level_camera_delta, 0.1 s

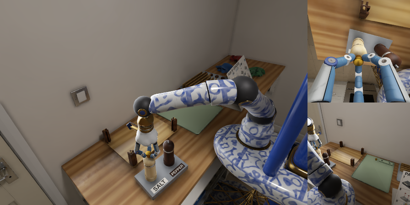R -60 608 507, -1 100 2, 91 0 42, 21, tips 0 -19 146, 14 9 146, -17 9 146. Base. Camera 812, -3 56 83, 100 6 0

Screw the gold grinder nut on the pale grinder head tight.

R500499500500491500502t500499500i501501500m499501500 B500500500
